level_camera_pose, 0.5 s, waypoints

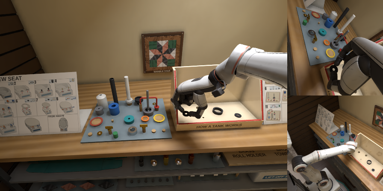R 162 414 479, -1 100 2, -73 -2 69, 9, tips 24 44 155, 25 87 157, 9 63 92, -14 60 82, -31 59 75. Base. Camera 531, -3 54 84, 100 5 0
R540603370499600502427498569009t500500500i500500500m500500500r500500500l500500500 B500500500

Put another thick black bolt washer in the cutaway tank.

R562611382500600501408499540000t501505498i501495498r500501500l501500500
